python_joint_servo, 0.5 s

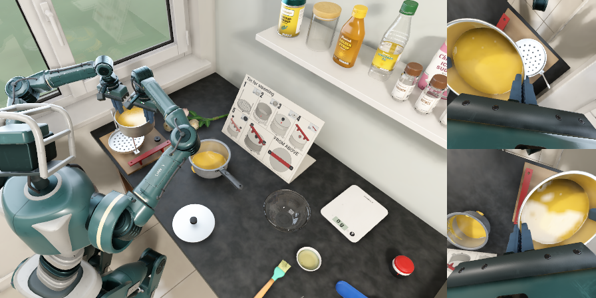R joints 111 17 -88 75 -71 101 -119, 492 -50 222, -1 4 -100, 1 100 4, 3. L joints 116 24 -97 79 114 -96 55, 497 98 220, 1 -4 -100, 1 100 -4, 3. Torso joints 255. Base. Camera -265 -668 1091, 62 24 -75, 37 -93 1
right.servo_j([1.932, 0.301, -1.534, 1.314, -1.243, 1.761, -2.070])
right.gripper.move(0.003)
left.servo_j([2.030, 0.422, -1.694, 1.384, 1.985, -1.682, 0.953])
left.gripper.move(0.003)
torso.move(0.255)
base.move(0.000, 0.000, 0.000)

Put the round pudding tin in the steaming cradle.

right.servo_j([1.933, 0.098, -1.535, 1.138, -1.249, 1.758, -2.044])
right.gripper.move(0.000)
left.servo_j([2.044, 0.573, -1.717, 1.440, 1.963, -1.709, 0.853])
left.gripper.move(0.000)
